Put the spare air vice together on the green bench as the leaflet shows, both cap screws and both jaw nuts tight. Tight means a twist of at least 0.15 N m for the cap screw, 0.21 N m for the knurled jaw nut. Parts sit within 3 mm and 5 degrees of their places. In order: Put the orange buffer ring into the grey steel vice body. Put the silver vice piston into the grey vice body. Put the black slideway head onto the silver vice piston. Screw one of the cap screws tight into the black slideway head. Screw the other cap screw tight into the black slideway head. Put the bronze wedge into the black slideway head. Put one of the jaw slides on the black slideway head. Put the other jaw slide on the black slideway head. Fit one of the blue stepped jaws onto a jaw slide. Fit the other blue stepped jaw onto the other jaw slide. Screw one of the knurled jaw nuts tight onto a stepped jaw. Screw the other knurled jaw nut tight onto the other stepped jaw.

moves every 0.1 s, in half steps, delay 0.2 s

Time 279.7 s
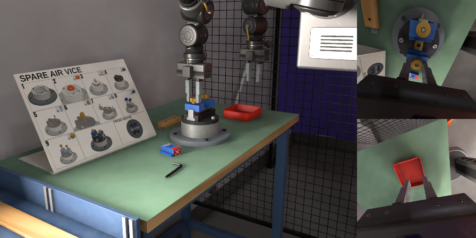C515 R576571634500600500578500437032e624476660 L513575562500600501572501431027e498473511

L503500499500618500500
L503500499500620500500
L503500499500622500500e507492505
L503500499498620499500e498504499
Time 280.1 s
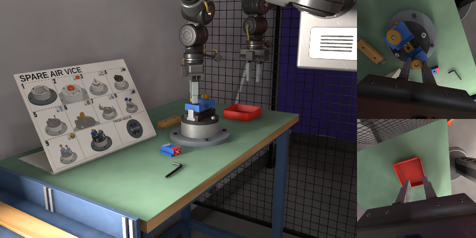C515 R576571634500600500578500437032e624476660 L513575562500600501501501400027e501468513

L503500499498618499500
L503500499501620498500e498504499
L503500497501620498500
L503500497501620498500e495504496
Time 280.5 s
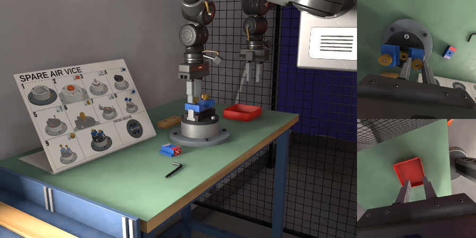C515 R576571634500600500578500437032e624476660 L513575562500600500429500429027e502467514

L503500497499620497500e498502499
L501500498499618497500e495510498
L502500496499620497500
L502500496501620498500e498504499
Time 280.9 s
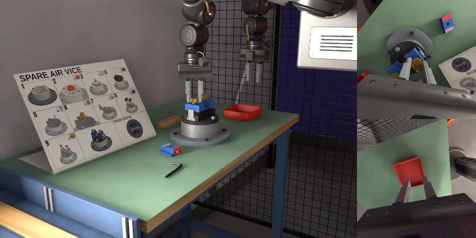C515 R576571634500600500578500437032e624476660 L513575562500600500400500502027e502467514

L503500497500620500500
L503500497498618499500e498506499
L501500498498620499500
L501500498499620497500e496506498
